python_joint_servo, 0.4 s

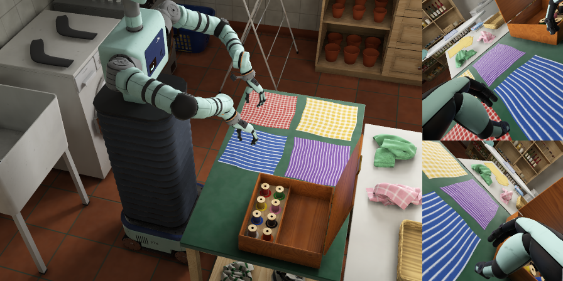R joints 86 41 -107 104 -161 70 -90, 485 -98 152, 0 1 -100, 100 -5 0, 39, tips 13 14 105, 18 65 106, 3 65 105. L joints 41 48 -51 110 64 -80 85, 455 131 161, -14 -20 -97, -99 11 12, 38, tips 12 -14 104, 18 -64 105, 3 -65 105. Torso joints 365. Base. Camera 851 -1496 1550, -25 67 -69, 95 30 -5
right.servo_j([1.497, 0.713, -1.873, 1.812, -2.811, 1.217, -1.567])
right.gripper.move(0.039)
right.move_thumb(0.013, 0.014, 0.105)
right.move_index(0.018, 0.065, 0.106)
right.move_middle(0.003, 0.065, 0.105)
left.servo_j([0.710, 0.832, -0.892, 1.918, 1.109, -1.391, 1.476])
left.gripper.move(0.038)
left.move_thumb(0.012, -0.014, 0.104)
left.move_index(0.018, -0.064, 0.105)
left.move_middle(0.003, -0.065, 0.105)
torso.move(0.365)
base.move(0.000, 0.000, 0.000)

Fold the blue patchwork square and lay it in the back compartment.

right.servo_j([1.496, 0.713, -1.874, 1.813, -2.812, 1.217, -1.565])
right.move_thumb(0.013, 0.013, 0.105)
right.move_middle(0.003, 0.066, 0.105)
left.servo_j([1.058, 0.790, -1.321, 1.824, 1.007, -1.366, 1.786])
left.move_thumb(0.012, -0.013, 0.104)
